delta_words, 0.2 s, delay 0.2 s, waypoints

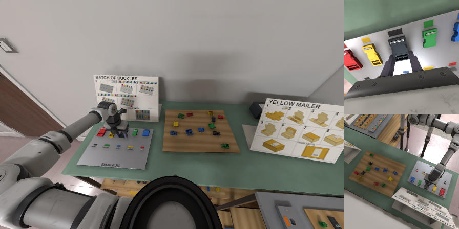R -305 598 388, 0 100 -1, 100 0 -7, 37. Base. Camera 624, 0 73 69, 100 0 0

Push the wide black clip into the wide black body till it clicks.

R right 1 near 1 tipaway 0 open 12 B499500500
